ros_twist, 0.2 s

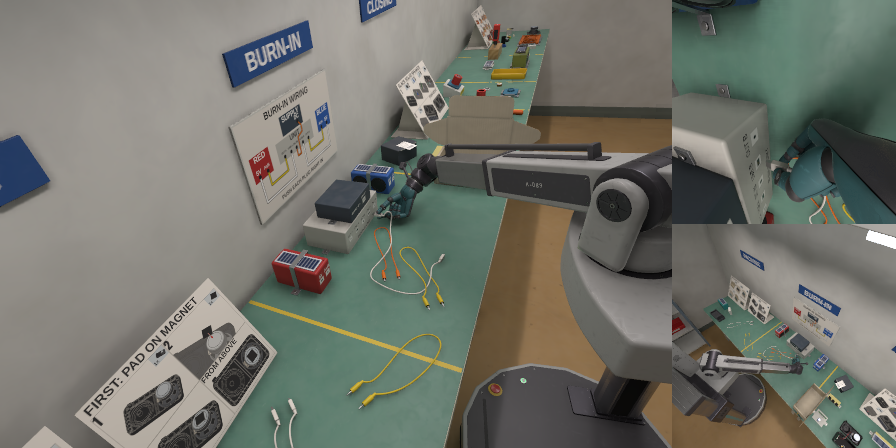R 600 -408 51, 76 65 -3, -1 -4 -100, 0, tips 16 44 121, 15 65 122, 7 33 71, -8 29 64, -18 31 57. Base. Camera 373 633 785, 29 -76 -58, -96 -25 -15

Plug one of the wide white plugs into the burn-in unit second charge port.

twist: {linear: {x: 0.028, y: -0.005, z: -0.005}, angular: {x: -0.03, y: -0.02, z: -0.03}}
gripper: {position: 0.000}
thumb: {thumb_x: 0.000, thumb_y: 0.000, thumb_z: 0.000}
index: {index_x: 0.000, index_y: 0.000, index_z: 0.000}
middle: {middle_x: 0.000, middle_y: 0.000, middle_z: 0.000}
ring: {ring_x: 0.000, ring_y: 0.000, ring_z: 0.000}
little: {little_x: 0.000, little_y: 0.000, little_z: 0.000}
cmd_vel: {linear: {x: 0.000, y: 0.000}, angular: {z: 0.00}}
